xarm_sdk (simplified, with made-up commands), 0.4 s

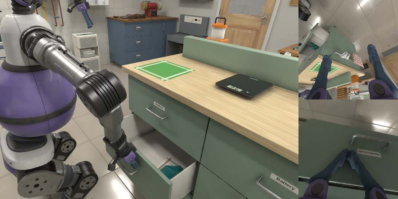R 266 -462 543, 42 -4 -91, 9 100 0, 0. L 422 238 1059, 30 -16 -94, 47 88 0, 100. Camera -92 -981 1222, 56 68 -47, 78 -63 3
right.set_servo_cartesian([265.9, -462.4, 543.4, -179.7, 24.7, 175.2])
right.set_gripper_position(0)
left.set_servo_cartesian([422.4, 238.5, 1059.0, -179.9, 20.0, 152.2])
left.set_gripper_position(850)

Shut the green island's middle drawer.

right.set_servo_cartesian([354.3, -461.9, 544.8, -179.6, 30.3, 175.3])
right.set_gripper_position(3)
left.set_servo_cartesian([422.4, 238.7, 1058.5, -180.0, 20.1, 152.3])
